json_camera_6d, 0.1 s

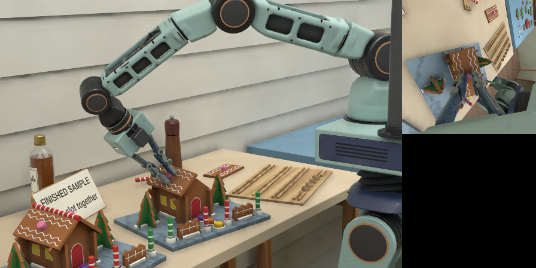R -87 95 1535, 52 64 56, 58 -75 32, 16. Base. Camera 549, -3 -98 -22
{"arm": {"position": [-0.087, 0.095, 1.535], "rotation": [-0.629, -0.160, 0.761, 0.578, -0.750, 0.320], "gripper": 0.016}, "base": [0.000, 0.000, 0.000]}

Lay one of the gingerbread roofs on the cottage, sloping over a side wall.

{"arm": {"position": [-0.087, 0.102, 1.536], "rotation": [-0.630, -0.161, 0.760, 0.578, -0.750, 0.321], "gripper": 0.012}, "base": [0.000, 0.000, 0.000]}
